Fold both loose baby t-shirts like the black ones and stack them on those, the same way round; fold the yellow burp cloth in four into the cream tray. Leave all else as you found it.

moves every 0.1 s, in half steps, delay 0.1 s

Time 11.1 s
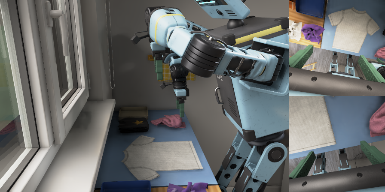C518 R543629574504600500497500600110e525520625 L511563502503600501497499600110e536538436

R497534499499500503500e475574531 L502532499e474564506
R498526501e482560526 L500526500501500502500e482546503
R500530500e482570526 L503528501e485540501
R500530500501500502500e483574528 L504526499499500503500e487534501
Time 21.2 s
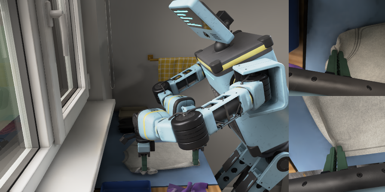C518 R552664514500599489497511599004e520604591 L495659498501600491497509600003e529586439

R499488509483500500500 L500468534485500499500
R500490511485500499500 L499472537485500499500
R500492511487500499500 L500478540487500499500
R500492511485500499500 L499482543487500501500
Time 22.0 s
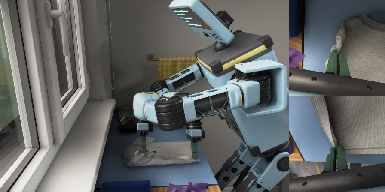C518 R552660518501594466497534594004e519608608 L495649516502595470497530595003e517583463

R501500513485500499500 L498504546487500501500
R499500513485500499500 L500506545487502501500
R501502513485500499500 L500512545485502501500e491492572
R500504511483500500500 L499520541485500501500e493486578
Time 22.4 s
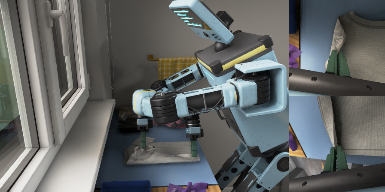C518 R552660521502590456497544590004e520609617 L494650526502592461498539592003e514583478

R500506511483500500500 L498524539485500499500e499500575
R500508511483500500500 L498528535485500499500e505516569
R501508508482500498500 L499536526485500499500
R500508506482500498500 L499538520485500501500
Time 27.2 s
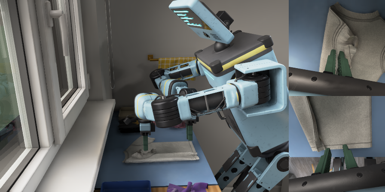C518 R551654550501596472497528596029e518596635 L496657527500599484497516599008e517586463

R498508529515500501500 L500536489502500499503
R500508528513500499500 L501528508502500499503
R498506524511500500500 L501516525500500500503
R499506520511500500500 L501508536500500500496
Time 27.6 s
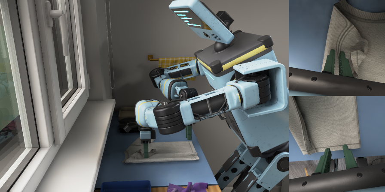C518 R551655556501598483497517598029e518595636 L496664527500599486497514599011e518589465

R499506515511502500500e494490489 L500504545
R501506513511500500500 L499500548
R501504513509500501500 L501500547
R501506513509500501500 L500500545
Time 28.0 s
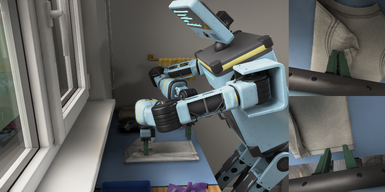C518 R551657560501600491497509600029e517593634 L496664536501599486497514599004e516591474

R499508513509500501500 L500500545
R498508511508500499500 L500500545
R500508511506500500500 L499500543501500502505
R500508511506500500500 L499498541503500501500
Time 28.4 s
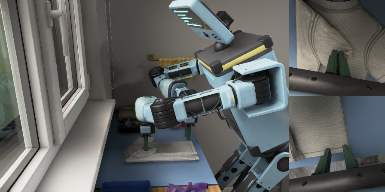C518 R550658562500600497497503600029e516593633 L496665546501599486497514599004e516592483

R501508508504500500500 L500494540509500501505
R500506506 L502482538513500501500
R500506506 L501472532515500501503
R500504504 L501472525515500501500
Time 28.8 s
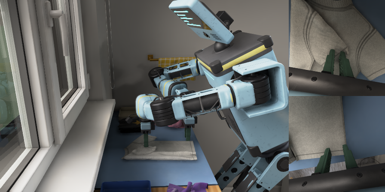C518 R550660564500600499497501600029e517594633 L496662555500600493497507600015e516591486

R499502503 L501478519511500500500
L501486508506500500500
hold
hold
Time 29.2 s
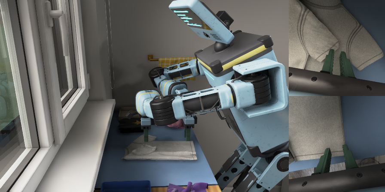C518 R550660565500600499497501600029e517594634 L497658558500600500497500600015e516590485

hold
R502500499 L499500509500506500500
R504502500502502499500 L499500520500512500504
R504502500 L500500528500520500500
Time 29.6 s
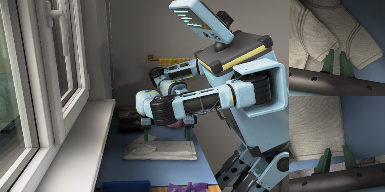C518 R551660565500600499497501600029e517594633 L496658559500600500500500600017e516590487

R504502500500502500500 L500502534500526500500
R506502500500502500500 L500502539500528500500
R506502500500504500500 L500502540498528501505
R504504500 L500502540498528501500
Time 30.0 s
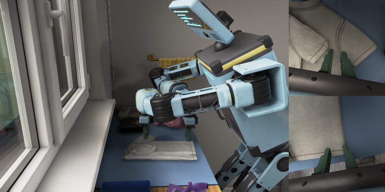C518 R552661565500600500499500600029e517595633 L496658567500600500519500598024e516590495

R504504500500502500500 L500502540500528500503
R503504501500502500500 L501504542500528500500
R502506499500504500500 L501506542500530500500
R500508500500504500500 L504512544500530500500
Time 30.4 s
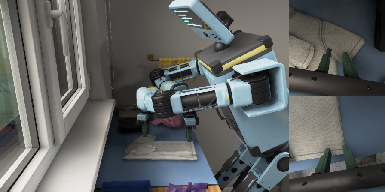C518 R552662565500600500501500600029e517597633 L496659576500600500540500592027e518590505

R500508500500504500500 L505518541500526500500
R500508500500506500500 L505520535500522500500
R500506500 L506520526500516500500
R500504500500502500500 L503512514
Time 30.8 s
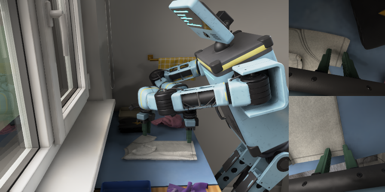C518 R553663565500600500505500600029e518598633 L497663585500600499557500582027e522592514

hold
hold
hold
R500504500 L499504496
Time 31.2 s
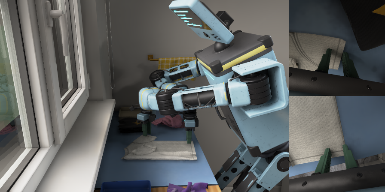C518 R553664565500600500506500600029e518598633 L498664586500600500558500581027e522592515

R500508500 L496510495500502500500
R500510500 L495512493
R500510500501500502500 L496510495
L499506496503500501500
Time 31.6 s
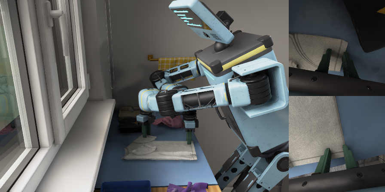C518 R553666565500600500506500600029e518599633 L497666584500600500559500581027e522593514

R500502500500500500497
R500502500500500500496 L499502498500500500500
hold
R501502502500500500503
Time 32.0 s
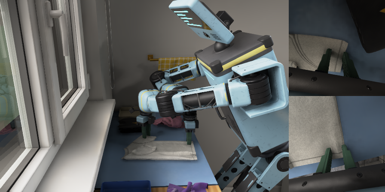C518 R553666565499600500506500600025e518599633 L497666584500600500559500581027e522594514

L498500501
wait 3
L500502500
R500504500 L500504500
hold
L500504500
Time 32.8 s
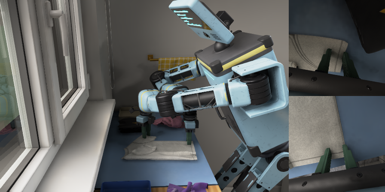C518 R553666565499600500506500600028e518600633 L497666584500600500559500581027e522594514

L500506500
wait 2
R500506500
R500506500500500500495 L500506500500500500496
R499504498 L499506498
R500504496502500499490 L496506495500500500494
R500504494
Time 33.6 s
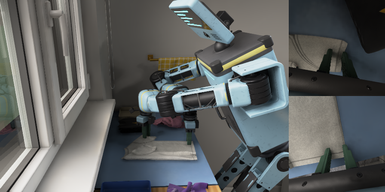C518 R553666565499600500506500600028e518600632 L497666584500600501559500581018e522594513

R498504494500500500490 L495504493498500501496
R499504498500500500495 L495506493
R499504496500500500491 L498506494500500500496
L498506494
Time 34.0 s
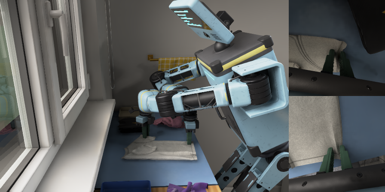C518 R553666563499600500505500600008e518600631 L496666583500600501559500581010e521594513

R499504496502500499497 L496506495500500500497
R498506494 L495506493
R498504494
R499504496 L495506493
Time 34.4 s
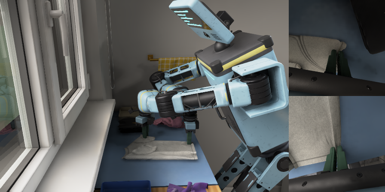C518 R552666563500600501505499600004e518600630 L496666583500600501559499581005e521594512

hold
R499504498500500500490
hold
hold
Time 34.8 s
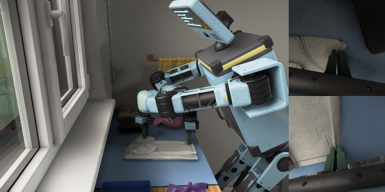C518 R552666562499600500505500600004e518600630 L495666582500600501559499581005e521594512

R500506500
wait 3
R500502500502500499500 L500496496502494499500
R499498498506502500500 L499484492504488499500
R499494496513502499500 L498470490508482499500
R500490496515500499500 L499460487510478498500
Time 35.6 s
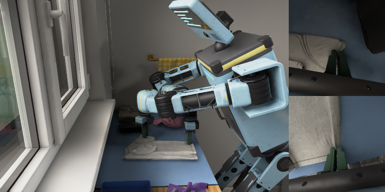C518 R552665562500600504506497600004e517600627 L495664581500600503554497584005e519592507

R500488496513500499500 L499458481512478498500
R500488494513500499500 L499462475512480498500
R499488492513500501500 L498466471512482498500
R499488492513500501500 L499470468512482498500
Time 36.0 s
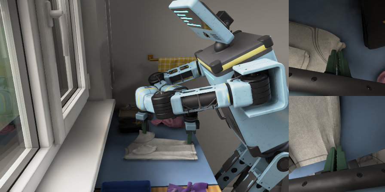C518 R552663561500599514506486599004e515599619 L495655577500599512540489591005e516590496

R499490492513500499500 L497472465509482496500
R500492489513500499500 L497476463509482496500
R500492489513500499500 L498478462511482496500
R500492489513500499500 L499482458511484496500
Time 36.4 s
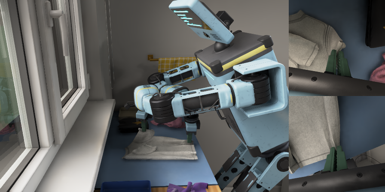C518 R552661559500597523506477597004e515598612 L494649569499598520526481595005e515589482

R499494487511500500500e497484463 L497486458509484495500
R500494489511500502500e493476460 L497488458509484495500
R500496489511500502500e496478461 L498492456511484496500
R499498487513500499500e498482462 L497498454511484496500
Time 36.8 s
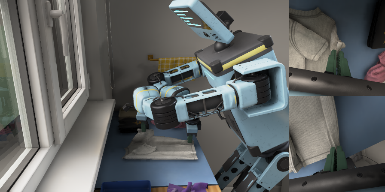C518 R552659556499595532506468595004e514594603 L494646559500596527513473595005e517589469

R498496488513500499500e498480462 L496498456511484494500
R500498489511500500500e499482464 L498504456508484493500
R500498489511500500500e501482463 L496504456511484494500
R500500489513500499500e504484464 L496504456511484494500
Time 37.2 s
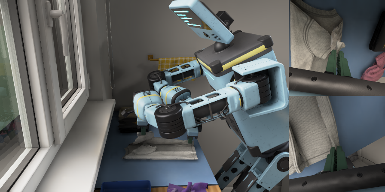C518 R552659554499592540506460592004e514590595 L493646549500594535500465594005e521592457

R499502487513500499500e506492466 L499512458510482492500
R498502488511500502500 L497518458510482492500
R498504490513500501500 L496522461512484491500
R501504491513500499500 L497522465512482491500
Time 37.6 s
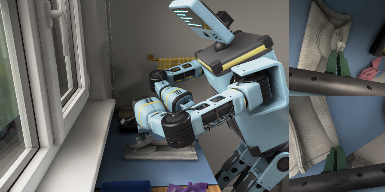C518 R552659551499587548506452587004e516590588 L493649540500591542486458590005e527595446

R501506491513500499500 L499528468512482491500
R500508494513500501500 L498534471514482491500
R500510496515500501500 L498538477514480491500
R500512496515500501500 L498538484513480489500
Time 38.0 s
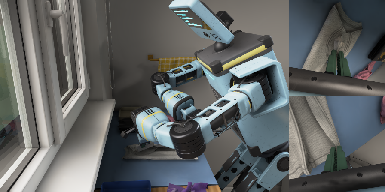C518 R552660549498582557506443582004e518592582 L492655533499586551471451582005e533601439

R499510498513500501500 L499534492511486489500
R499506498509500501500 L500526496508490493500
R500504500 L499514498
hold
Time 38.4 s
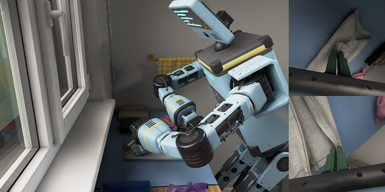C518 R552662549498577564507436577004e520593578 L492662531499582557459448575005e536605438

hold
L501500502500500500500
hold
L501498504
R500498500 L501494508
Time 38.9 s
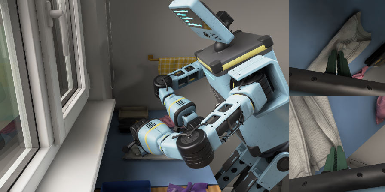C518 R552663549498577564507436577004e520593578 L492662531499582557459448575005e536605438

R499498503 L501492513
R499498503 L502492516
L503494518
R501500502 L501498519
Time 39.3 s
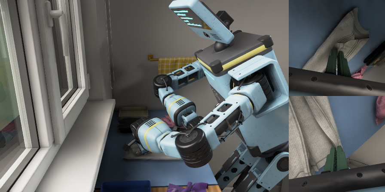C518 R552662549498577564507436577004e520593578 L493660534499582557459448575005e534604440

L501502519
R499500503 L501504519
R501500502 L501506515
R501502502 L502506510
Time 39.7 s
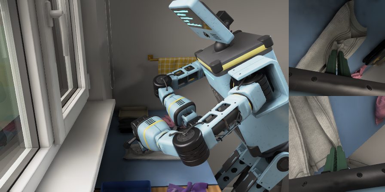C518 R551662550498577564507436577004e520593579 L493661539499582557459448575005e533605443

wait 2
L500500500
hold
R500498500 L501498502
R501496502497500499500 L500488504499502503500
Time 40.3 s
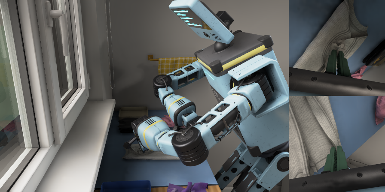C518 R552662550498577564507436577004e520593579 L493661540499582557459448575005e533606443

R501494504493500498500 L500476511496508506500
R500494506487500499500 L501464519491512510500
R499492509485500499500 L502460527489516511500
R499492509483500500500 L501462532487518511500
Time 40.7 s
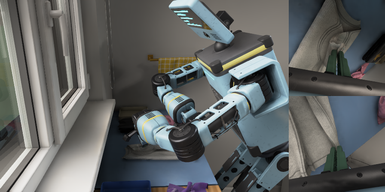C518 R552661551499582557506443582004e517591584 L493654543499585552469450581005e529601447

R501494508483500500500 L503468535487520511500
R502496510482500498500 L503472542485522510500
R502498510482500498500 L503476546485522510500
R501498513483500500500 L502482551485524512500
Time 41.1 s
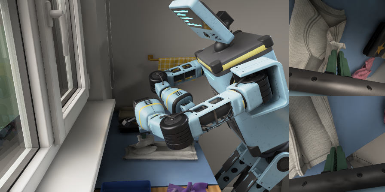C518 R552660553499589545506455589004e514590592 L493648552499590543487457590005e522596458

R501498513483500500500 L505490552485524512500e472472566
R499500515482500498500 L504502554486520509500
R500502517483500500500e493490543 L504514554488518507500
R500502511487500501500 L504516539493512503500
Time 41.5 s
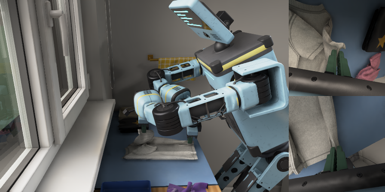C518 R552660557499594533506467594004e513588602 L494648564499594533505467594005e517592473

R501502504 L501510515
R502502493506500498500 L498502477504494499500
R499498487513500499500 L495494448507488497500
R500498483518500502500 L496496439512482493500
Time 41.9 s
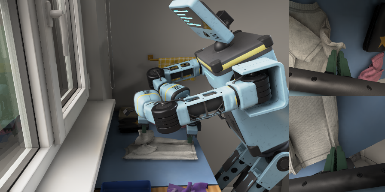C518 R552660556500594535506465594004e513588600 L494648561499594535502465594005e518592469

R501500485518500502500 L498504443515478490500
R499502487517500500500 L497512448517476487500
R498502488519500499500 L497518452517474487500
R499504487520500501500 L496522456515476488500
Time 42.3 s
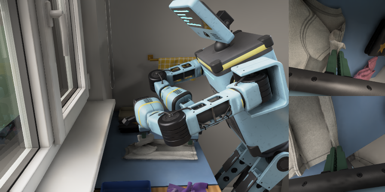C518 R552660553499588548506452588004e515590590 L493651549499589546482455587005e524597454

R500504489520500501500 L497528458515478488500
R499506492520500501500 L497534463515478488500
R499508492518500502500 L499538468513480489500
R500506494515500501500 L498536477510486492500
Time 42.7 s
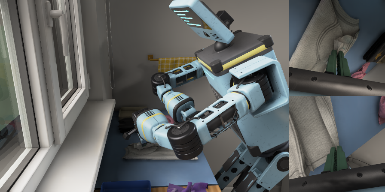C518 R552661551499580560506440580004e518592582 L493658541498584555464448578005e531603445

R500504496511500500500 L499528485507490495495
R499504498 L500514494
R500502500 L499504498502498499500
hold
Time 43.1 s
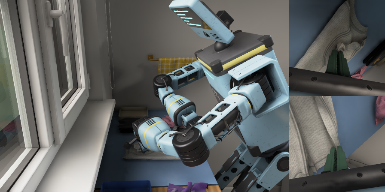C518 R552662550498577564506436577004e520593579 L493662539498582557459447574004e533606443

hold
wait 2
R500502494496498500500 L500500496494502500500
R497502486489498500510 L502502493487502501510
R498500488480500499508 L503500492480502499508
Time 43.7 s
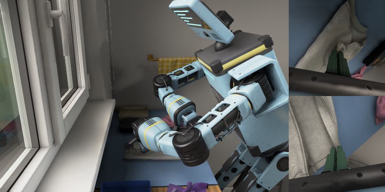C518 R552662549498578562506438578004e519593579 L493662538498583555460449576007e533605443

R499498492472500500511 L503500492473502497505
R500498494468500499500 L503500492470502499500
R499500492468500499500 L506502489468502501500
R499502485468500499500e485492540 L509502479468502501500
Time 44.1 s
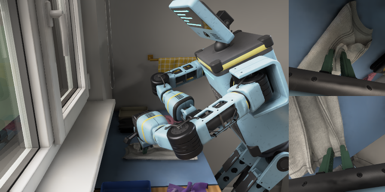C518 R551662547498590544506456590018e516591588 L494662537500593537461465585018e527600449

R499504481470500499500e488494537 L510502470468504501500
R498502477471500498500 L511502466473508502500
R498500477476500498500 L511502466479510502500
R500502478478500500500 L512502465485510499500
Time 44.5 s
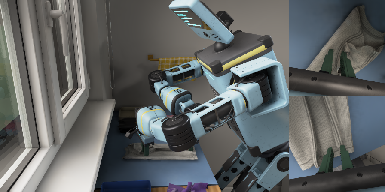C518 R551662543499597523505477597018e514591595 L496662530499599517465484592018e525596451

R500500483480500499500 L512500463487512501500
R500496489485498499500 L509496467492512501500
R499492496487498501503 L506494472496510501503
R500486500489498500500 L505490473498510501500
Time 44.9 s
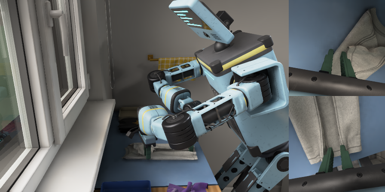C518 R551662539500600510504490599020e513591600 L498662523500600509473491596018e526594447

R500482500491496499500 L505484474500510500500
R500476500491496499500 L504476477500510500500
R501470502491498499503 L503470480500510500503e505474479
R499466503491498499500 L502464482500510500500
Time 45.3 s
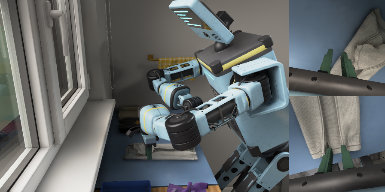C518 R551657539500600502502498600024e512589604 L499657517500600509481492598024e527590442

R501464502491496499500 L502462484500510500500
R501468502494498500500 L501468487498508501500
R501476502496498500500e497480510 L502476493498506501500
R500486500 L501488497500504500500
